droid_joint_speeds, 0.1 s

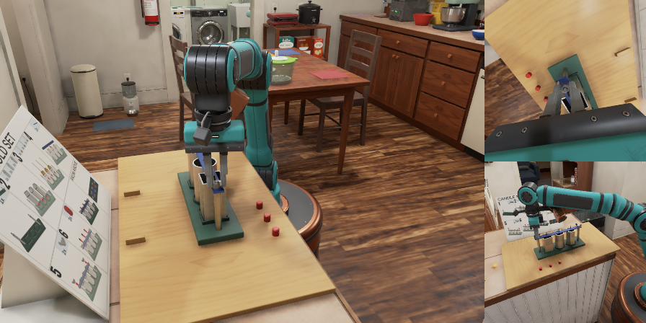R joints 10 24 57 0 99 167, 866 -147 151, -1 1 -100, 5 -100 -1, 16. Base. Camera 1549 -105 537, -89 1 -45, 2 100 -1

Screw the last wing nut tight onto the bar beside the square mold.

[0.00, 0.00, 0.00, 0.00, 0.01, 0.00, 0.73, 0.000, 0.000, 0.00]
